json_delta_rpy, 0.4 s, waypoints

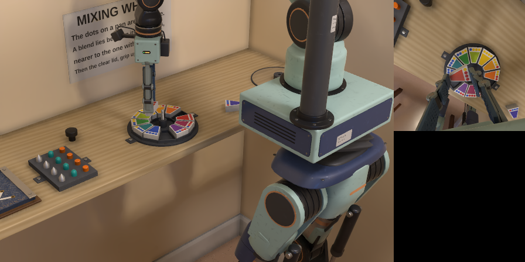R 395 190 104, 1 1 -100, 73 -68 0, 46. Base. Camera -773 1053 861, 65 -57 -51, -66 -75 1

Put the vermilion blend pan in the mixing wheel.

{"arm": {"position": {"x": 7.3, "y": -93.4, "z": -5.1}, "rotation": {"roll": -0.2, "pitch": 0.2, "yaw": -40.7}, "grip": 0.29}, "base": {"forward": -0.1, "left": 0.0, "turn_left": 0.0}}
